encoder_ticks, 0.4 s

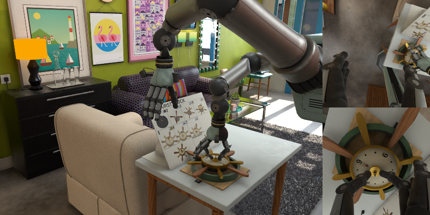R joints 82 1 -105 91 -75 -10 149, 429 62 71, 2 1 -100, 85 52 2, 18, tips 0 -21 144, 23 89 140, 0 15 145, -23 88 139. L joints 147 51 -142 110 -76 29 -128, 478 365 351, 0 0 -100, 9 -100 0, 126, tips 0 76 145, 23 -74 147, 0 -74 147, -23 -74 147. Torso joints 801. Base. Camera -109 1091 640, 61 -74 -29, -77 -64 1
2978,2061,855,3088,1199,1934,3739,18,0,-21,144,23,89,140,0,15,145,-23,88,139,3720,2632,431,3302,1178,2374,593,126,0,76,145,23,-74,147,0,-74,147,-23,-74,147,801,0,0,2048

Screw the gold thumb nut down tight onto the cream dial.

2980,2054,850,3079,1204,1938,3703,15,0,-20,144,23,88,140,0,13,144,-23,89,139,3720,2632,431,3301,1178,2374,592,126,0,76,145,23,-74,147,0,-74,147,-23,-74,147,801,0,0,2048
